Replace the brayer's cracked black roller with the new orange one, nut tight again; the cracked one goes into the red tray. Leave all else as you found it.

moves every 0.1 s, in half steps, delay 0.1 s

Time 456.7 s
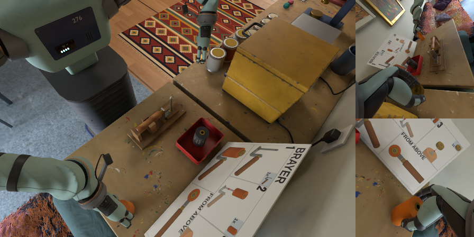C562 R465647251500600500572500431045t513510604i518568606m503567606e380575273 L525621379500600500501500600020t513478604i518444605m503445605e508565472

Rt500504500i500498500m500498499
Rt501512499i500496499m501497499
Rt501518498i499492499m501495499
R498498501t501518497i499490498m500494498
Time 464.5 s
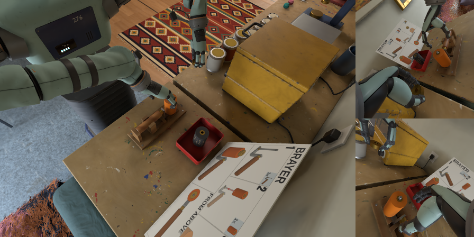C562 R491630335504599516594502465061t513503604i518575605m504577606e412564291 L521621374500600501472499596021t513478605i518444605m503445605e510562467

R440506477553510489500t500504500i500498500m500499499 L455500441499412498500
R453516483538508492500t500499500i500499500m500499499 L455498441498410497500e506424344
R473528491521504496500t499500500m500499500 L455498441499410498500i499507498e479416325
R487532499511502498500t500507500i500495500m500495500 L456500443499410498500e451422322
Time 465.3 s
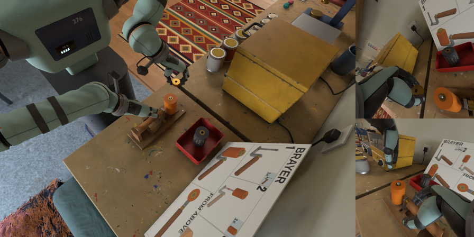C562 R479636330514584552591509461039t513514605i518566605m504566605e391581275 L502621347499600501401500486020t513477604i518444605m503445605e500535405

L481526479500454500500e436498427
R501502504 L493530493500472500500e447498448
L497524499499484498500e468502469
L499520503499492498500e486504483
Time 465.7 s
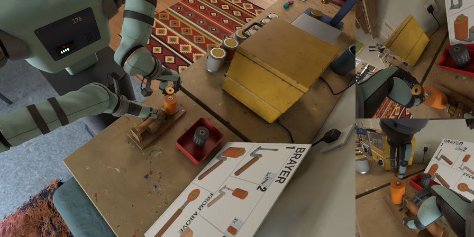C562 R478637330514584552591509461040t513513605i518565605m504566605e391582275 L498625342500600501410500456020t513477604i518444605m503445605e485534387

L499514503500496500500t500490498i500505499m501505498e493504490
Lt500491498e498502497
hold
hold
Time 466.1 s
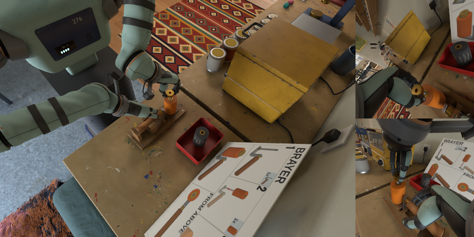C562 R479637330514584552591509461040t513513605i518565605m504566605e391582275 L498628342500600501412500452020t513478605i518444605m503445605e483535384

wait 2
R499502503 L501502504
R501502504
L502502503
hold
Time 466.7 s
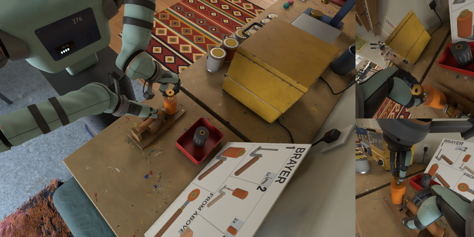C562 R479637330514584552591509461040t513513605i518565605m504566605e392582275 L498628342500600501412500453020t513478605i518444605m503445605e483534385

L499500503
hold
L498504501
L499512503
R499502503 L501516502
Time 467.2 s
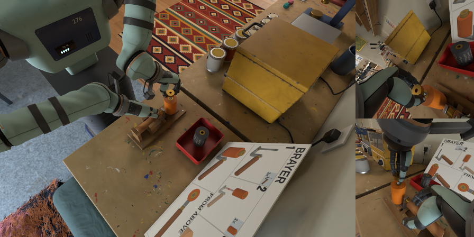C562 R479637330514584552591509461040t513513605i518565605m504566605e392582275 L499628342500600501412500453020t513478605i518444605m503445605e483535384

L501514502
L498512501e496502493
L498512501e495502492
L498508501498502501500e499504496
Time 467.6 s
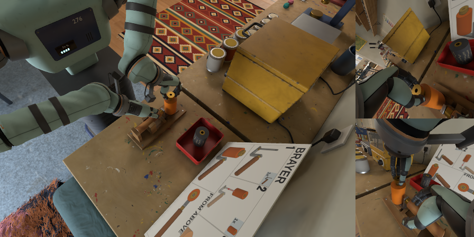C562 R479637331514584552591509461040t513513605i518565605m504566605e392582275 L499632342500600501412500453020t513478605i518444605m503445605e483536383

L499504503498510501500
L499504503500530500500t501489497
L499504503500568500500t501487497i500506499m500506498
L501504504500598500500t501486496i500507498
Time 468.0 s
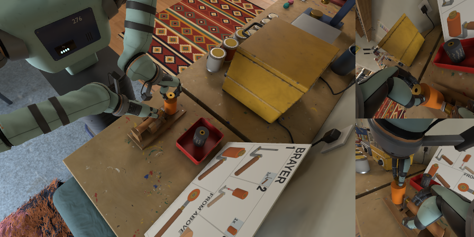C562 R479637330514584552591509461040t513513605i518565605m504566605e392582275 L499632342500600500405500469020t513478605i518444605m503445605e484535384

L501504504498608501500t500486496e577508574
L498504504498610501500i499508498e607538595
L499504503498610501500
L502504503498608501500
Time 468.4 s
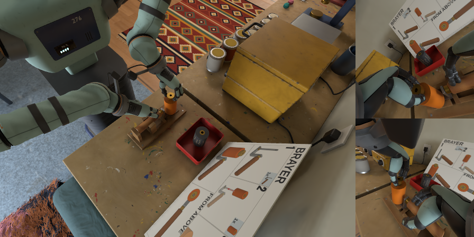C562 R479637331514584552591509461040t513513605i518565605m504566605e392582275 L498632342499600501412499548020t514477604i518444605m503446605e500538400

L501504504498608501500
L498504504498602501500
L499504503498582501500
L499504503498564501500t498487496e499494520
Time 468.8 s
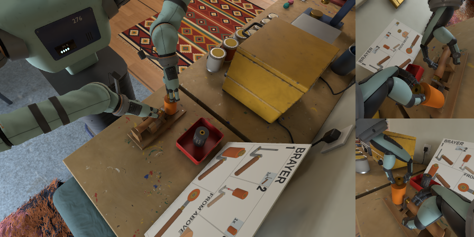C562 R479637331514584552591509461040t513513605i518565605m504566605e392582275 L499632342500600501471499596020t515477604i518444605m503446605e514547421

L499504503500558500500e488482500
L501504502500556500500e498498501
L500504500498554501500e526544519
L500504500498554501500
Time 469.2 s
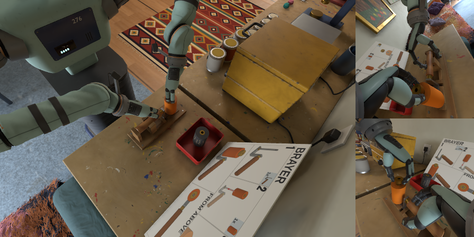C562 R479637331514584552591509461040t513513605i518565605m504566605e392582275 L499632342500600501514499599020t514477604i518444605m503446605e513546423

L499504503500554500500
L499504503500566500500
L497504502501588502500
L496502501499604503500
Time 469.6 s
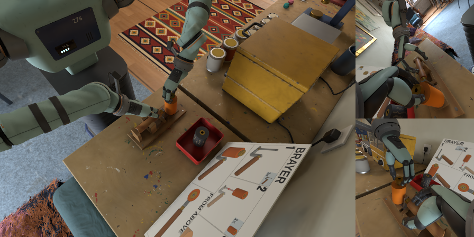C562 R479637331514584552591509460040t513513605i518565605m504566605e392582275 L499632342501600501558499581020t514477604i518444605m503446605e521562427

L496502501499610503500t498487497e514578441
L497502502499592503500t499493498i500504499m500503499
L498504501498556501500t500499500i500501500m500501500e499534455
L496502501500522500500t501501500i500499500m500499500
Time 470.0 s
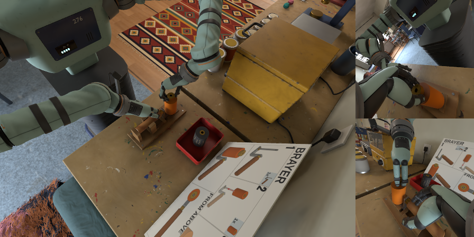C562 R479637331514584552591509461040t513513605i518565605m504566605e392582275 L499632342499600500597501523020t513478604i518444605m503446605e524576417

L497500502502498499500t500501500i500498500m500498500e501510497
L497500502502470499500t500501500i500497500m500497500e505512523
L499500503500430500500t500502500i500497500m500497500
L499500503500402500500t499505500i500496500m500494500
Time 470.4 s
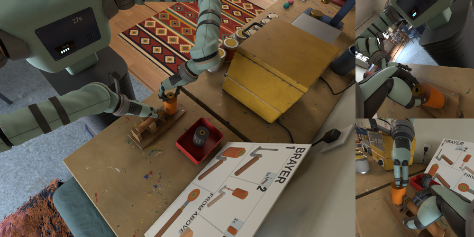C562 R479637331514584552591509461040t513513605i518565605m504566605e392582275 L499632342500600501596500529024t514480605i518442605m503444605e525579418

L499500503499392498500
L499500503499394498500t499503500m501496500
L497500502498400501500i500499500
L496500501498408501500
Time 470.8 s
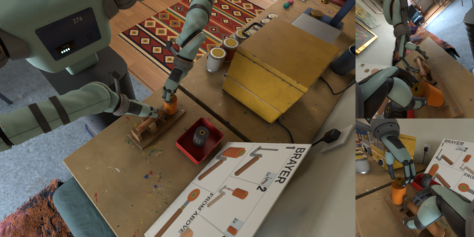C562 R479637331514584552591509461040t513513605i518565605m504566605e392582275 L499632343501600502540498592034t513484605i518438605m503438605e524572431

L496500501500410500500e489458490
L496500501499410498500
L497500499499404498500
L498500501499396498500
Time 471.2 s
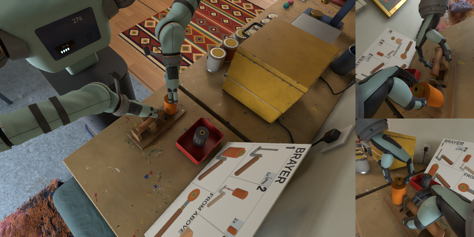C562 R479637331514584552591509461040t513513605i518565605m504566605e392582275 L499632343499600501481499598034t513484605i518438605m504437605e522564429

L498500501501392497500
L497500499501390497500e454444389
L497500499502390496500e434432383
L498498501502390496500t500498500i500501500m500501500
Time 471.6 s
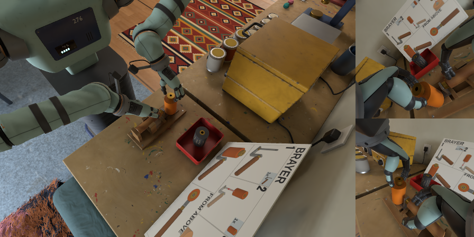C562 R479637331514584552591509461040t513513605i518565605m504566605e392582275 L499632343498600500411498545034t513484605i518438605m504437605e517556411

L495500503504394495500t500494500i500505500m500505500e402432397
L495502503505400497500e357412397
L500496500502414496500t500495500i500505500m500505500e356428417
L502494499499446496500i500501500e407466453
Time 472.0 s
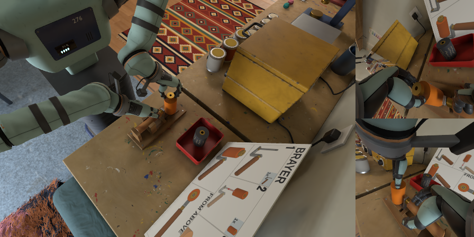C562 R479637331514584552591509461040t513513605i518565605m504566605e392582276 L498633343499600501405499470025t513479605i518441605m504442605e495540389

L500496500499474498500t500496499i500503499
Lt501491498i500507498m500502499
Lt501487496i499510497m500503498
Li499509498
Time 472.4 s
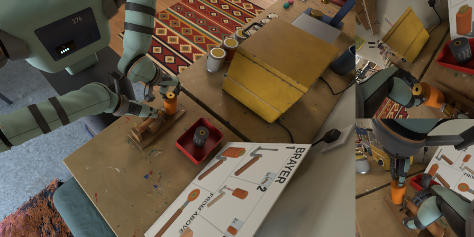C562 R479637331514584552591509461040t513513605i518565605m504566605e392582275 L498632342499600500412499453021t512477604i518443605m504444605e483536383

Lt502487496i499509498m500503499
L499500503500502500500
L499500503500510500500t502488497i500510498
L501500504500530500500
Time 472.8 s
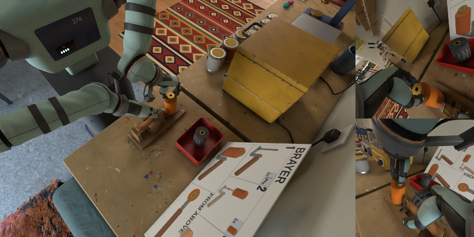C562 R479637330514584552591509461040t513513605i518565605m504566605e392582275 L498632342500600500411500454020t512476604i518443605m504444604e483536383

L501500504500568500500
L499500503500596500500
L499500503500606500500
L499502503498610501500e603532595
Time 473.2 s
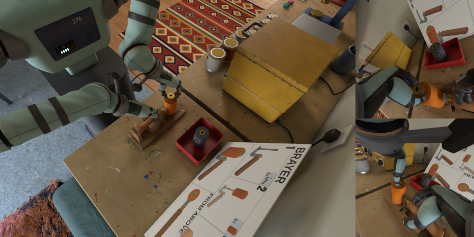C562 R479637330514584552591509461040t513513605i518565605m504566605e392582275 L498632342500600501400500498020t514477604i518443606m504445604e489534390

L499502503498610501500
L501500502498608501500
L499500503498610501500
L498500501498602501500
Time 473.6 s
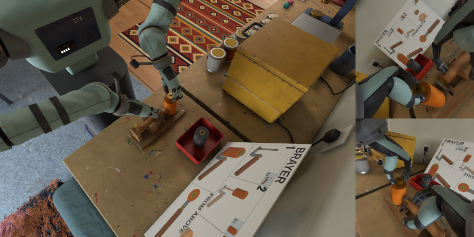C562 R479637331514584552591509461040t513513605i518565605m504566605e392582275 L499632342500600501439499579020t513476604i518443606m503445604e509542411

L498500501498580501500
L498500501498564501500
L498502501499558503500
L498502501499554503500e496496498
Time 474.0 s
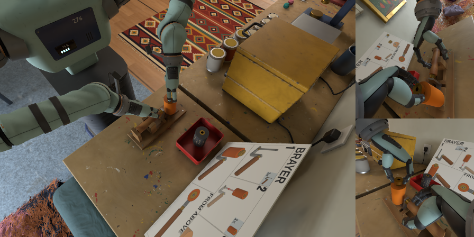C562 R479637331514584552591509461040t513513605i518565605m504566605e392582275 L499632343500600501494499600020t514476604i518443606m504445604e514547424

L499500498497554499500e523542514
L499500498499556498500
L498500501500556500500
L497502502501568502500
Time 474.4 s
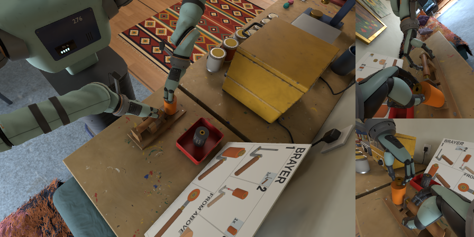C562 R479637331514584552591509461040t513513605i518565605m504566605e392582275 L499632342501600501530499595020t513477604i518443606m504445604e518554427

L496502501500590500500
L496500501498606501500
L496500501499610503500e512574435
L496500501501590502500t500494499i499505499m500501500e506566439
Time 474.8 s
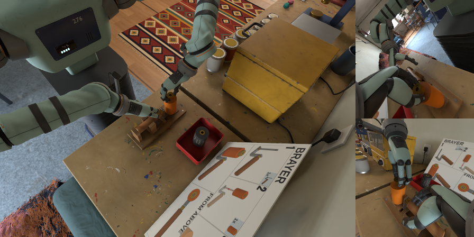C562 R479637331514584552591509460040t513513605i518565605m504566605e392582275 L499632342500600500581500558020t513477604i518443606m504445604e524570423

L496502501500552500500t500501500i500501500m500501500
Li500499500m500499500
L497500502502496499500t500501500i500498500m500498500
L499502503502464499500t500501500i500498500m500497500e505506526
